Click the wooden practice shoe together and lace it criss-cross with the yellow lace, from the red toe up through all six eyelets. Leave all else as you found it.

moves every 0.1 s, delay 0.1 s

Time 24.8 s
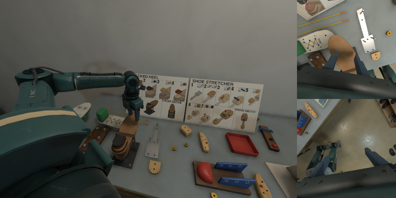C535 R615549201499600500573500432110e580498134 L486606359500600501565501424050e416541328 E543534

L545502472499512500500
L547500473500512500500
L547501473500512500500e541494519
L546502473500512499495e542493516
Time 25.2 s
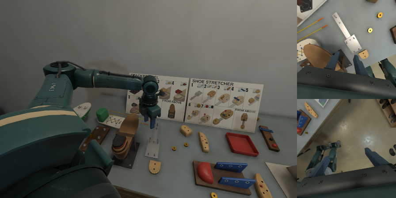C535 R615549201499600499573500432110e580498134 L506606347500600501551501414045e430539337 E543534

L546502473499511499500
L546502473500511500500
L546503472500511500500
L546503473500511499496
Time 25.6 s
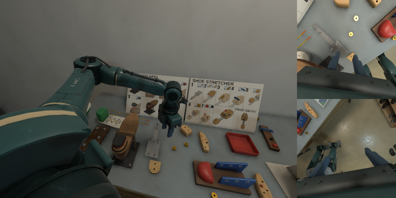C535 R615549201499600500573500432110e580498134 L526607335500600501535501406040e450536344 E543534

L546504473500511499500e550499501
L545504473500511500500e552498497
L545505472500512500500
L545505472500512499496
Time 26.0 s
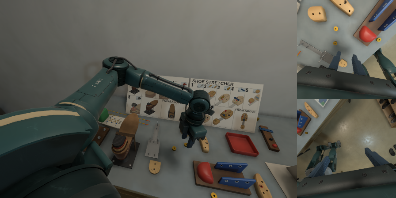C535 R615549201499600499573500432110e580498134 L547609323500600501519501402036e473537344 E543534

L546505473500511499500
L546505473500511499500
L545505473500511500500e546503479
L545505473500511500495
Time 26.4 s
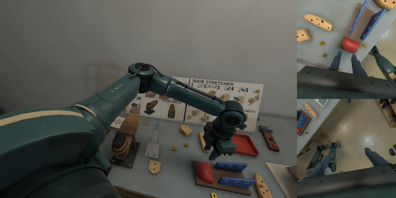C535 R615549201499600499573500432110e580498134 L569611309500600500500500400032e500540336 E543534

L546505473500511499500
L543505473500510499500
L534503479501508499500
L523502487501506499500
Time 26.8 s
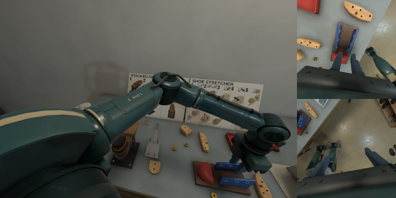C535 R615549201499600499573500432110e580498135 L587613298500600501485501401027e517544323 E543534

L511501495
hold
L500500500
hold
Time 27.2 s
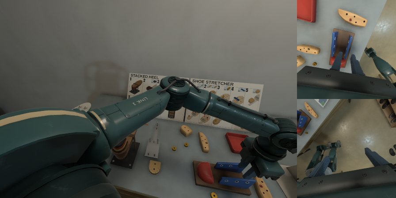C535 R615549201499600499573500432110e580498134 L590614296501600501482501402027e520545321 E543534

L500501500
L500509500
L500518499499500500500e501506498
L500527497
L499532497
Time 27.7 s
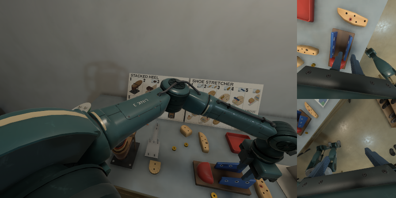C535 R615550201499600500573500432110e580498134 L590619296501600500482500402027e520548320 E543534

L499531499
L500526500
L500521500
L500517500500501500473
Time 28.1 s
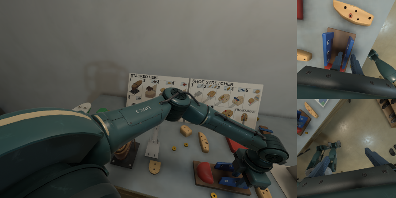C535 R615550201499600500573500432110e580498134 L590631295501600500482500402027e521554318 E543534

L500510500
L500503500500500500500
hold
hold
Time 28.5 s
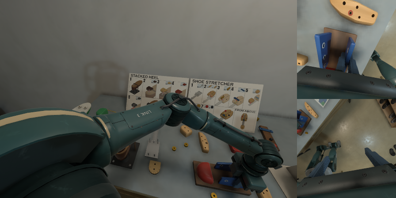C535 R615550201499600500573500432110e580498134 L590635295501600500482500402008e521557317 E543534

hold
L500499500
L500492500
L500483500
L500470500e497481507
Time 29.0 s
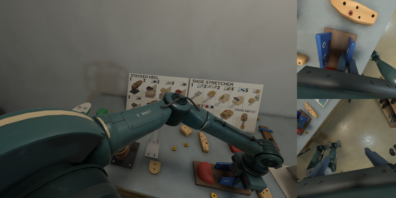C535 R615550201499600500573500432110e580498134 L589633295501600500482500402008e521555318 E543534

L500460501e497475508
L495454504499497500500e493474512
L489456509499492500500e486474516
L477468519500485500500e477480523
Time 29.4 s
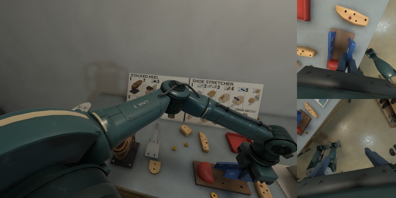C535 R615549201499600500573500432110e580498135 L589617296501600500483500401008e519546322 E543534

L466483528500479501500e467486527
L460493532499476501500e459490529
L459494533499475501500
L458495534500475501500
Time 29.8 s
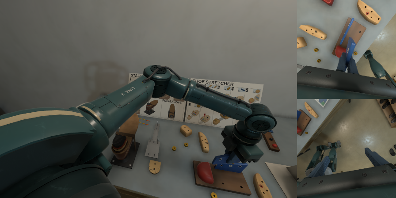C535 R615549201499600500573500432110e580498134 L576608307501600500512499401008e505539333 E543534

L458495534500475501500
L458496533500474501500
L458496533500475501500e453494513
L458495534500475500500e454492509
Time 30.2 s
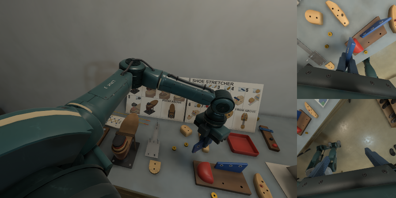C535 R615549201499600500573500432110e580498134 L555606323501600500553499415008e480536343 E543534

L458495534500475500500
L458495533500475501500
L459495533500475501500
L459496533500474501500
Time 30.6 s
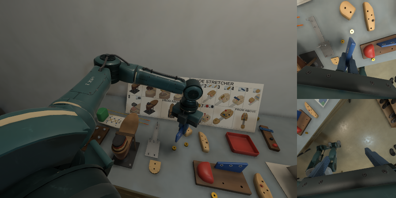C535 R615549201499600500573500432110e580498134 L539603336501600500578499437008e465535345 E543534

L459495534500474500500e458498495
L458495534500475500500
L458495533500475501500
L459495533500475501500
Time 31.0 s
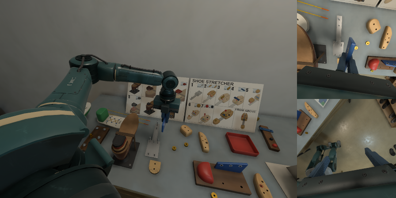C535 R615549201499600500573500432110e580498134 L518602353501600500597499476008e442536342 E543534

L459495534500475501500
L458496532500474500500
L457497531500473500500
L456499530500472501500e476501488
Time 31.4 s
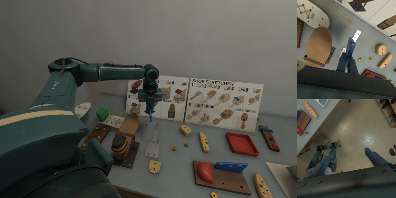C535 R615549201499600500573500432110e580498134 L503600366501600499599499510008e432537338 E543534

L455500529500471501500e480499489
L454500528501470501500
L453501527501470500500
L453502526500469500500
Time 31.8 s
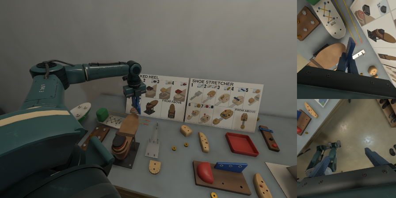C535 R615549201499600500573500432110e580498134 L483600379501600500585499552008e422538333 E543534

L453503525500468501500
L454506523501469501500
L457511522501472501500
L468521517501479500500
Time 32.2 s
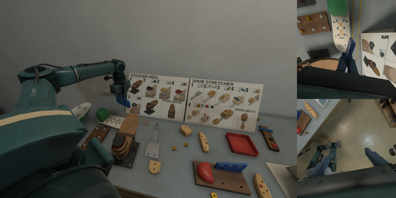C535 R615549201499600500573500432110e580498134 L462601390501600500552499585008e417540329 E543534

L481532510501487501500
L491537504500494501500
L497536501500498500500
L499530500
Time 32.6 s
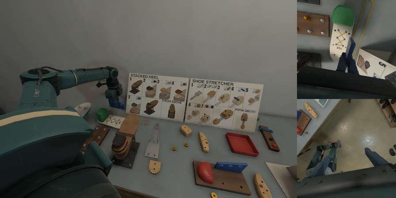C535 R615549201499600500573500432110e580498134 L453614395500600500532500595008e418542330 E543534

L500523500
L501512500
L501504500
hold
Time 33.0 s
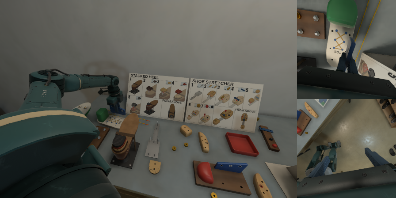C535 R615549201499600500573500432110e580498134 L453624395501600501531499595008e420544331 E543534

hold
L495504501
L490509502
L488512503
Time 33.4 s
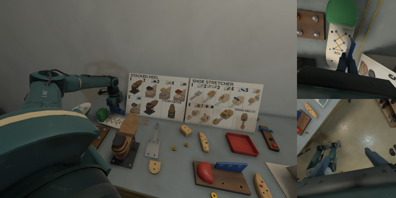C535 R615549201499600500573500432110e580498134 L451625395501600500531499595008e420544331 E543534

L489513503
L493512502
L498509501
L500509500501501500500
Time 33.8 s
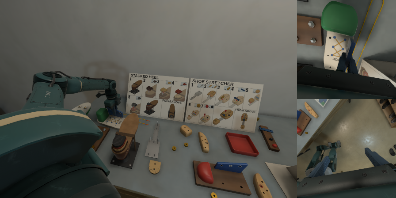C535 R615549201499600500573500432110e580498134 L448631396501600500531499595008e421546332 E543534

L500510500e504500504
L500510500500500500500
L500508500
L499507500
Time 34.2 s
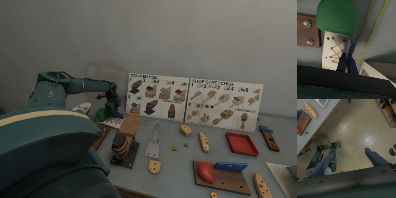C534 R615549201499600500573500432110e580498135 L448634397501600501532499595008e422546333 E543534

hold
L500504500
L499499500
L499496500
